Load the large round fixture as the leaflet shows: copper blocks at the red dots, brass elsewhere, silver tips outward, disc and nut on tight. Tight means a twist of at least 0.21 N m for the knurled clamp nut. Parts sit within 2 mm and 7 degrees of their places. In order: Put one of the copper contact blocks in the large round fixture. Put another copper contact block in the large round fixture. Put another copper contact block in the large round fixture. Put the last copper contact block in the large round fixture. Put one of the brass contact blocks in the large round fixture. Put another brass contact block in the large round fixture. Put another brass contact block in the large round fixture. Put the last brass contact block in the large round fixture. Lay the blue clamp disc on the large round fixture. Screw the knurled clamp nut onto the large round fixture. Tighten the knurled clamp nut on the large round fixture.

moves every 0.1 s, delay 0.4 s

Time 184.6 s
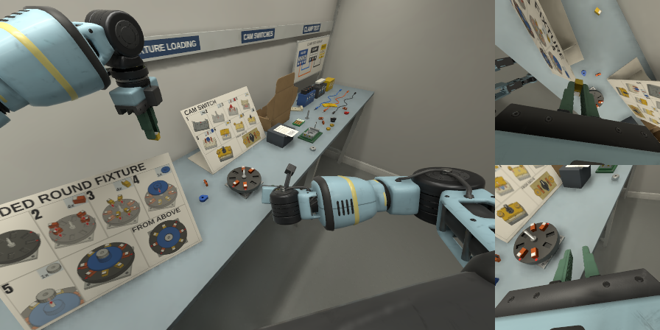C540 R527620364508557582600500491020e596570309 L437565355500600500506500600013e407526286 E488540

B501490508
B501488509
B501486510
B502485512
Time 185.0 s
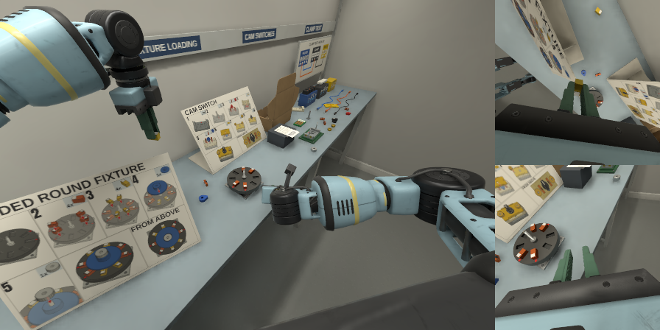C540 R527620364508557582600500491020e596570308 L436565355500600500506500600013e407526285 E488540

B502484513
R500500500 B501482514
B501480515
B502479517
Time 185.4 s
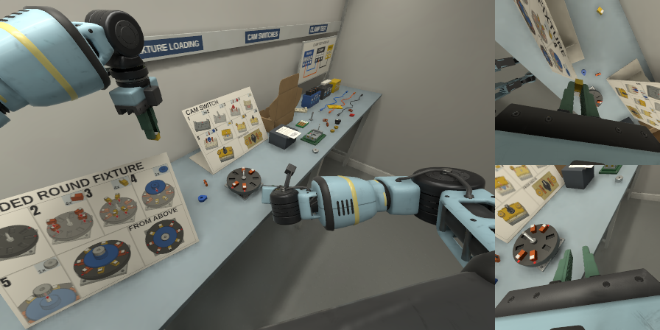C540 R527620364508557582600500491020e596570309 L437565355500600500506500600013e408526286 E488540

B502478518
B502476518
B502475519
B503474521
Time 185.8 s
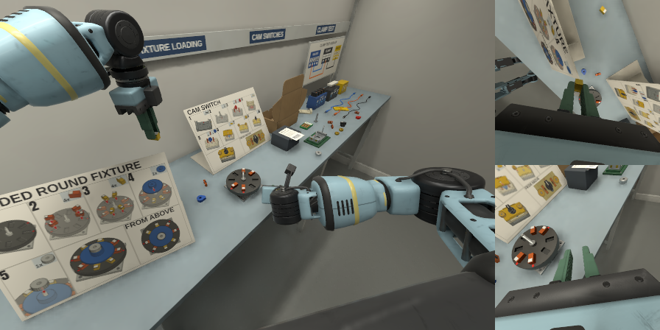C540 R527620364508557582600500491020e596570309 L437565355500600500506500600013e408526286 E488540

B503472522
B503471522
L500500501 B503470523
B503469524
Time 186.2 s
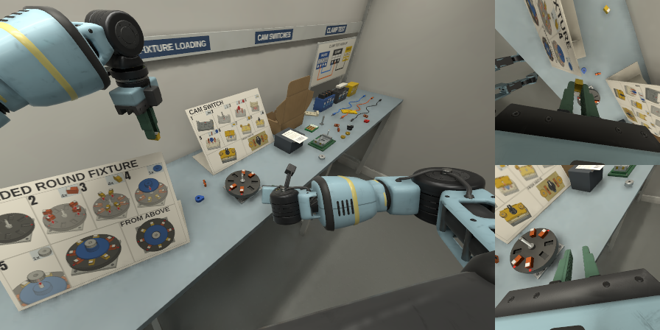C540 R527620364508557582600500491020e596570309 L436565355500600500506500600013e407526286 E488540

B503468525
B503468526
B503467527
B503465527
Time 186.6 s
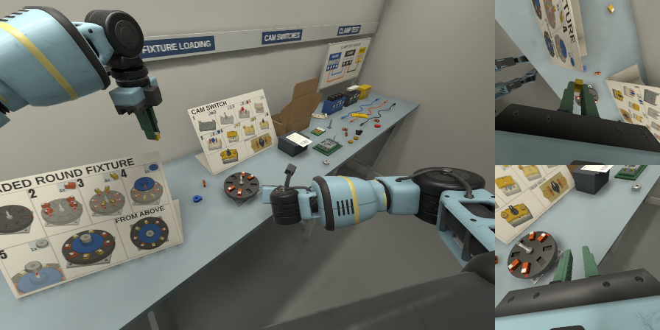C540 R527620364508557582600500491020e596570309 L436564355500600500506500600013e407526286 E488540

B503464528
B504464528
B504463529
B504463529
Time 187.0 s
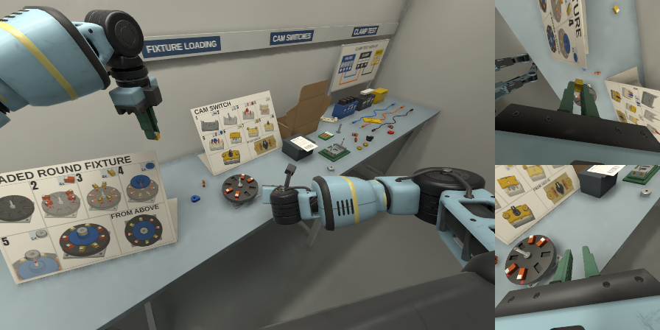C540 R527620364508557582600500491020e596570309 L436564355500600500506500600013e407526286 E488540

B504462530
B504461530
B504461531
B504461531
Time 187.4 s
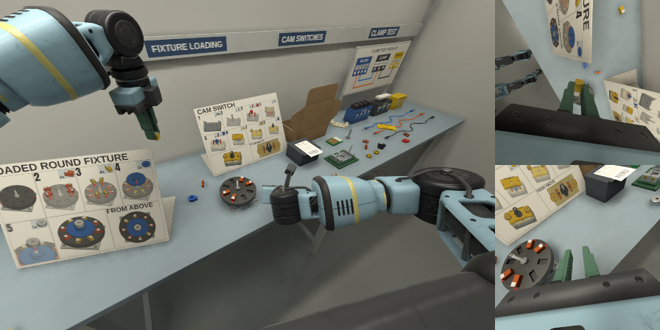C540 R527620364508557582600500491020e596570309 L436564355500600500506500600013e407526286 E488540

B504460531
B504460531
B504460531
B504460531
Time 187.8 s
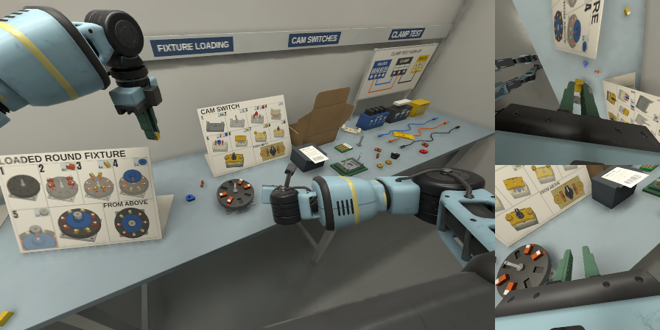C540 R527620364508557582600500491020e596570309 L436564355500600500506500600013e407526286 E488540

B504460532
B504460532
B504460531
B504460531
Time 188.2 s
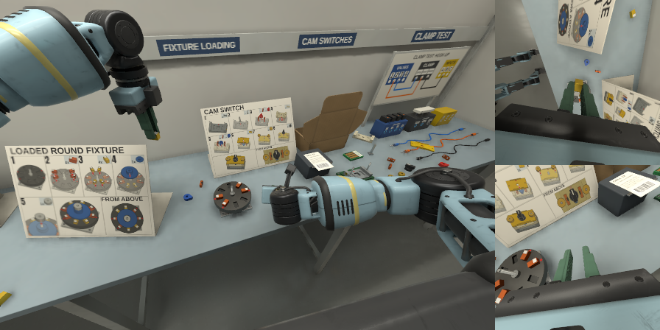C540 R527620364508557582600500491020e596570309 L436564355500600500506500600013e407526286 E488540

B504460531
B504461531
B504461531
B504461530
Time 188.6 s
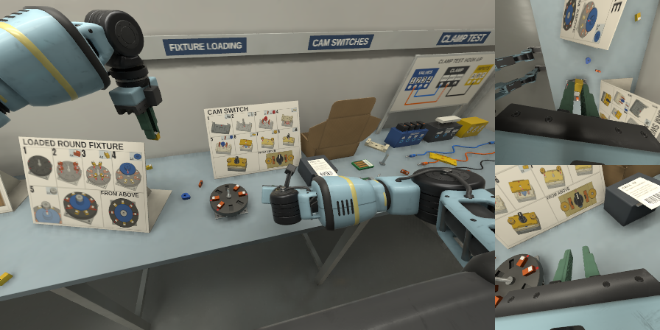C540 R527620364508557582600500491020e596571309 L436564355500600500506500600013e407526286 E488540

B504462530
B503463530
B503463529
B504464528
